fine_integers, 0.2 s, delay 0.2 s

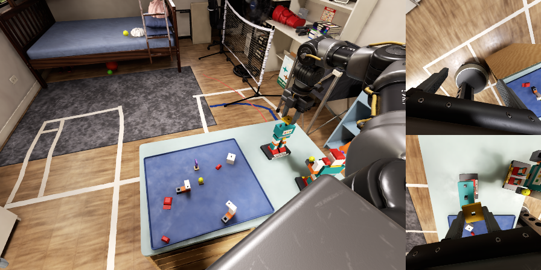R 419 -692 251, -1 1 -100, -100 8 1, 40. L 399 320 299, 0 -1 -100, 48 -88 1, 110. Base. Camera 117 -45 778, 58 -39 -72, -56 -83 0
41903,-69199,25108,-21297,23025,220,4038,39868,32005,29945,30387,7686,-21,11000,0,0,0

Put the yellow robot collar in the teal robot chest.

43059,-71751,23772,-19120,25005,-20,3048,39905,32006,29920,30389,7686,-32,11000,1,-1,1
